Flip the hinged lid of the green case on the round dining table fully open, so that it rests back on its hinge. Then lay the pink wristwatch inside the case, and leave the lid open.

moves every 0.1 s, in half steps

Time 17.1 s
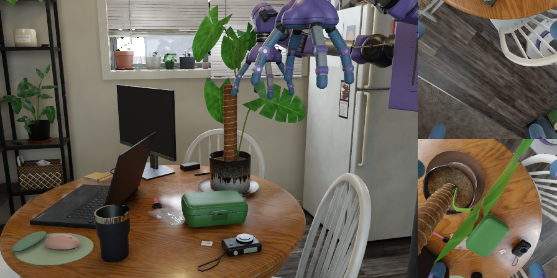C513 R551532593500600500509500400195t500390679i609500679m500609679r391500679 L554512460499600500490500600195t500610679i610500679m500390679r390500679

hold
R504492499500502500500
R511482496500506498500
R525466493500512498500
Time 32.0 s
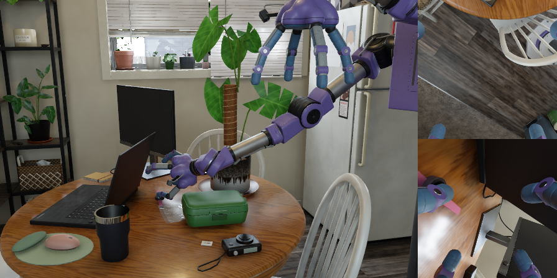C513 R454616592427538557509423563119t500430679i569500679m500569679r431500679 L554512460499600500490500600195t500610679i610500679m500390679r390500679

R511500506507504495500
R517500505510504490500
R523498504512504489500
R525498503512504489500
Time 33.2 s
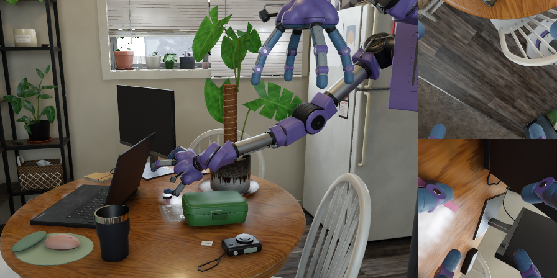C513 R460612590434543562508423563120t500430679i569500679m500569679r431500679 L554512460499600500490500600195t500610679i610500679m500390679r390500679

R487514486469510506500
R487516488471508508500
R490514490477506507500
R493510493484504503500
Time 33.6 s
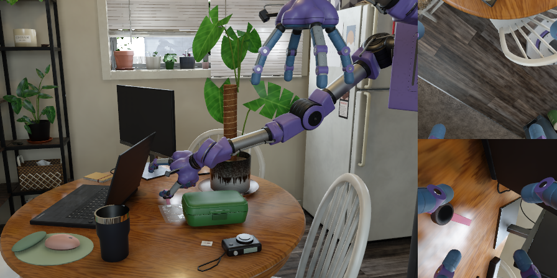C513 R458615587436551557516436575119t500430679i569500679m500569679r431500679 L554512460499600500490500600195t500610679i610500679m500390679r390500679

R495504495490502502500
hold
R500502500
hold
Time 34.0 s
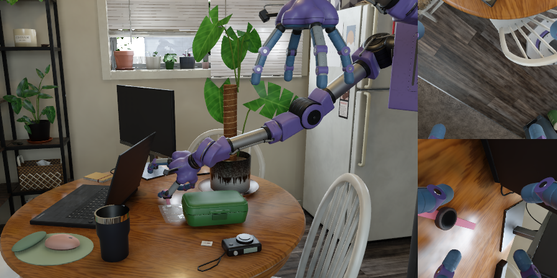C513 R457616586436554554517441579119t500430679i569500679m500569679r431500679 L554512460499600500490500600195t500610679i610500679m500390679r390500679

Rt500501500i499500500m500499500r501500500
R500502500t500512500i488500500m500488500r512500500
R498504500500498500500
R496506501500494498500t500512500i488500500m500488500r512500500
R496508503500492498500t500512500i488500500m500488500r512500500
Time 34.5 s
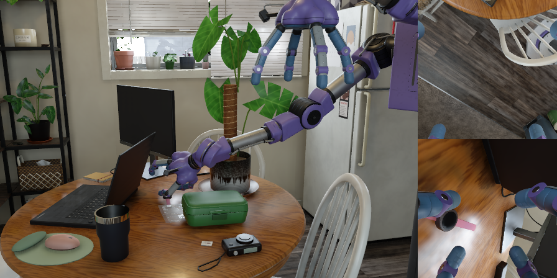C513 R457617586435554553515441579097t500442679i558500679m500558679r442500679 L554512460499600500490500600195t500610679i610500679m500390679r390500679

R496512503500490498500t500512500i488500500m500488500r512500500
R495514503500490498500t500503500i497500500m500497500r503500500
R496518503500492498500t500508498i488500497m500488497r511500497
R496518501t500503500i495500500m500496500r504500500
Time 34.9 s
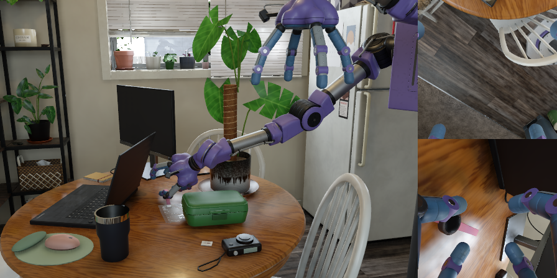C513 R456620587433555549510441580077t500452679i549500678m500549678r451500678 L554512460499600500490500600195t500610679i610500679m500390679r390500679

R500520500t500510497i487500496m500487496r513500496
R500518500t500500501i501500502m500501502r500500502
R500518500t500507498i491500498m500491498r509500498
R500516500t500497501i505500502m500505502r496500502
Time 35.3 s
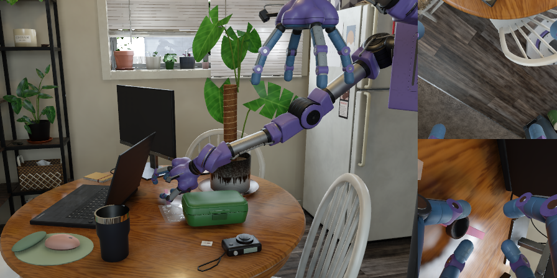C513 R456624587432555549509441580064t500458678i541500678m500541678r459500678 L554512460499600500490500600195t500610679i610500679m500390679r390500679

R500512498t500497501
R500508500r494500502
R498504500
Rr497499501
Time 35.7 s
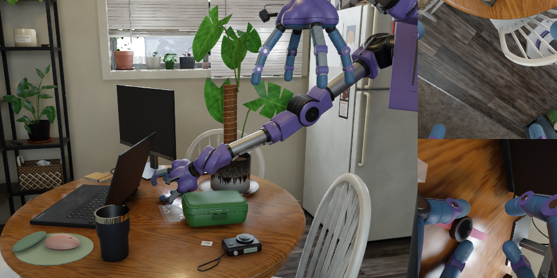C513 R456625587432555549509441580068t500456678i544500678m500544678r458501678 L555512460499600500490500600195t500610679i610500679m500390679r390500679

Rr497499501
Rt500498501r496499501
Rt500499501i500500501m500500501r499499501
R502506502t500511500i489500500m500489500r511499500
R502510502m500488500
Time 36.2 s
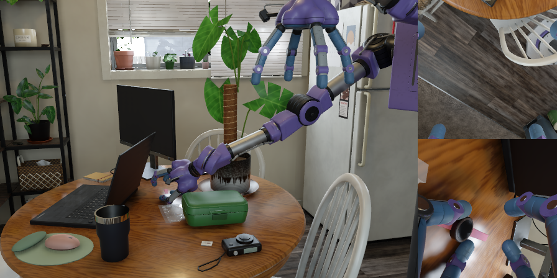C513 R456626587433556548509441580059t500462679i540500679m500540679r462501679 L554512460499600500490500600195t500610679i610500679m500390679r390500679

R500510502t500511500i488500500m500487500r507499500
R500506500t500502499i496500498m500496498r504499498
R500506500t500503497i494500496m500494496r507497496
Rt500504497i494500496m500494496r510496496
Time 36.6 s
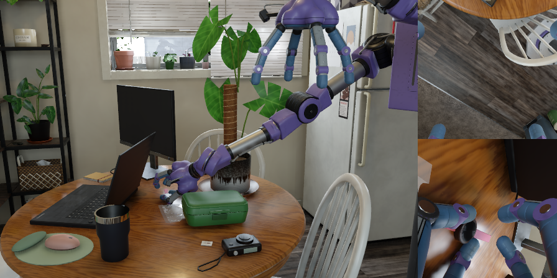C513 R456627587433556549509441580044t500467678i531500676m500530676r468504677 L555512460499600500490500600195t500610679i610500679m500390679r390500679

R500506500t500506498i493500498m500494498
Ri496500499
Rr507493498
hold
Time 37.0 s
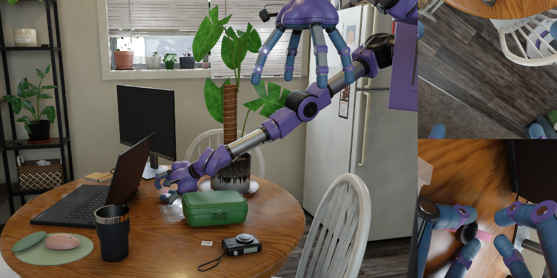C513 R456627587433556548509441580038t500468678i526500675m500526675r469505678 L555512460499600500490500600195t500610679i610500679m500390679r390500679

hold
R500502500
R500498502
R501494504501500504500r508492497
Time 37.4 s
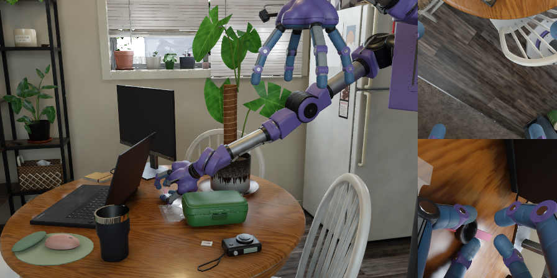C513 R456627587433556548509441580038t500468678i526500675m500526675r468504678 L554512460499600500490500600195t500610679i610500679m500390679r390500679

R502492510504502507500
R501490514504502511500
R499490515507502513500
R500490518507504515500
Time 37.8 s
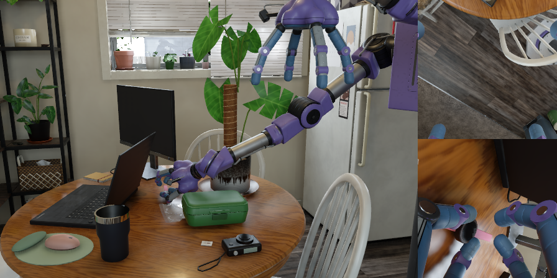C513 R455625590429548551515439578039t500467678i526500675m500526675r468503678 L554512460499600500490500600195t500610679i610500679m500390679r390500679

R498484513507504513500
R500478510506506511500
R499470504504506509500r508492497
R498466500503508505500
